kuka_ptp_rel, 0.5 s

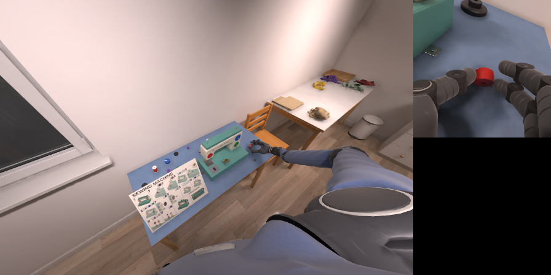R joints 33 60 -85 52 24 30 156, 791 -720 770, 81 37 -45, 50 -84 21, 27, tips 0 -20 177, 15 32 178, -15 27 180. Torso joints 927. Base. Head -20 45. Camera 131 -38 1745, 66 -24 -71, -34 -94 0

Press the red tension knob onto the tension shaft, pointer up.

PTP_REL {A1 -0.43, A2 0.34, A3 0.23, A4 0.14, A5 0.24, A6 0.22, A7 0.04}
GRIP(12.3)
